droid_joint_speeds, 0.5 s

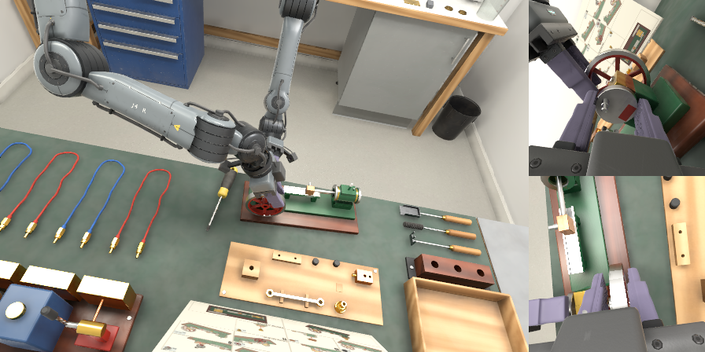R joints 34 4 -74 78 -47 -40 43, 350 176 110, 7 46 -88, 99 -16 0, 27. L joints -37 2 -10 78 -1 50 -77, 270 164 72, 99 -16 0, -5 -29 -95, 47. Torso joints 752. Base. Camera 777 13 768, -59 16 -79, 10 99 13

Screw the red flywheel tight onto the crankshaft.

[-0.18, 0.53, -0.02, 0.45, 0.46, 0.44, -0.30, 0.71, 0.00, 0.00, 0.00, 0.00, 0.00, 0.00, 0.00, 0.60, 0.001, 0.000, 0.000, 0.000]
